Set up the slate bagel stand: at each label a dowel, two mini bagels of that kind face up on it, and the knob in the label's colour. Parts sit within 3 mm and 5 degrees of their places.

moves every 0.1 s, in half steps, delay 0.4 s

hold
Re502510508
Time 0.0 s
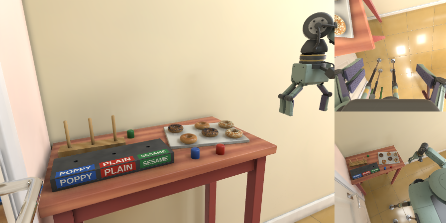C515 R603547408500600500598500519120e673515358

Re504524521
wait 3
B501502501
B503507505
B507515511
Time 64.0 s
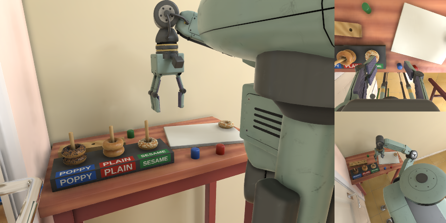C515 R502537409499600500593501537070e582513405

R585520556e554498452
R584520556e548500455
R585520554e542512466
R582520555e535526478
R584522556e529524482
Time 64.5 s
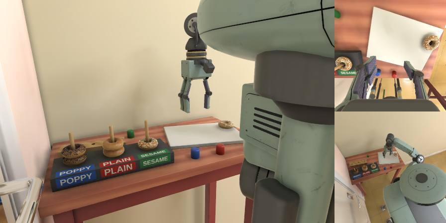C515 R525543424500600500593501538070e601517395

R582524555e524502472
R564530549e517498477
R546536541e511510492
R520538530
R502532517
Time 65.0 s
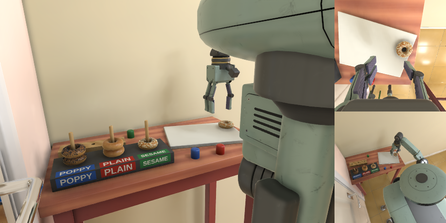C515 R548549439499600499593501538070e612521387

R495522509
R495510504
R499504502
hold
hold
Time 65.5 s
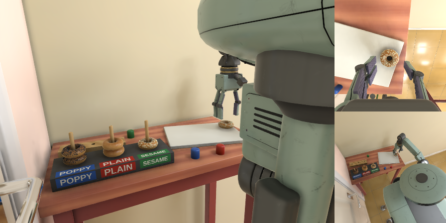C515 R555558448500600500593500538070e615524385

hold
R498522499
R497544498500500500483
R498544499
R500530500
R500516500
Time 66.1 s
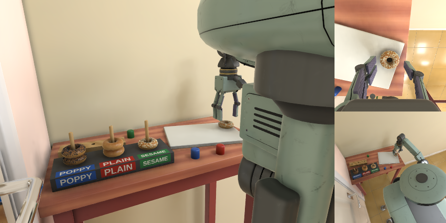C515 R555559448500600500593500537070e614525385

hold
hold
hold
hold
R497482498
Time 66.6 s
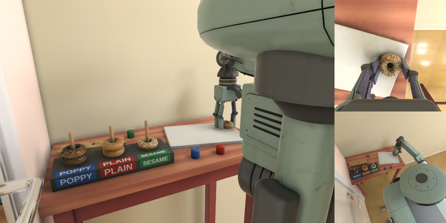C515 R555567448500600500593500537053e616529385

R492462493
R470452479
R446452461
R430458450
R419460444e472460510
R417464443e466458511
R414464441e462460515
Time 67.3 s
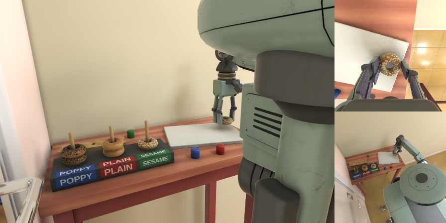C515 R552561446500600500593500537053e614526386

R417466443e459462516
R416468442e455460516
R414470441e450466520
R412470440e443486537
R414470441e438492541
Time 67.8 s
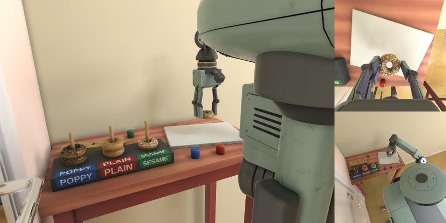C515 R531550431500600501593499537053e606515389

R414472441e429496545
R417474440e424492538
R415476439e417496539
R423482446e423492528
R438490459e440486513
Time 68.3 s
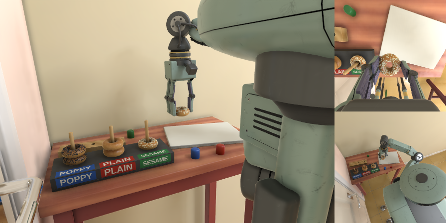C515 R507541414500600500593500537053e591508396

R458500472e460494510
R476506482e474506513
Re490510510
R498502499
hold
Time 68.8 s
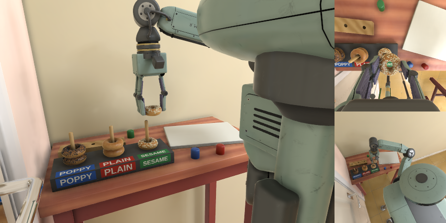C515 R486536400501600500593499537053e571505404

hold
R500514500
R500530500
R502544501
R502552501
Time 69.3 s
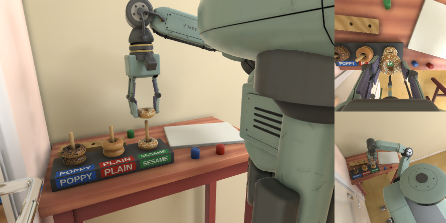C515 R483537397500600500593500537053e568506406

R501556498
R501556498
R500544500
R500530500500500500517e506508501
R501516498
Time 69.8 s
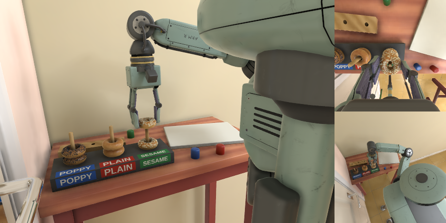C515 R483546397500600500593500537053e569510408

hold
hold
hold
hold
hold
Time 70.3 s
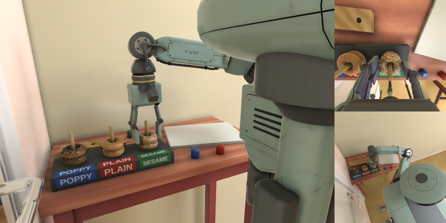C515 R483556397500600500593500537060e571514410

hold
R500480500
R502456501
R505434498
R517424498
R545432493
R572456490500500500472
